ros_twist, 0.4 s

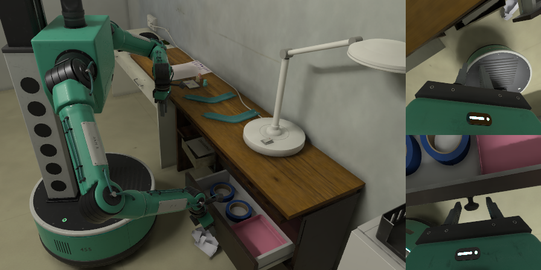R 520 -334 35, 34 15 -93, 40 -92 -1, 60. L 343 161 290, 0 0 -100, -28 -96 0, 28. Camera 401 -1255 1080, 8 83 -55, 100 -8 2

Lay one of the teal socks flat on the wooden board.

right_twist: {linear: {x: -0.049, y: -0.020, z: 0.125}, angular: {x: -0.02, y: 0.04, z: 0.01}}
right_gripper: {position: 0.060}
left_twist: {linear: {x: 0.103, y: -0.023, z: 0.066}, angular: {x: 0.00, y: -0.01, z: -0.72}}
left_gripper: {position: 0.028}
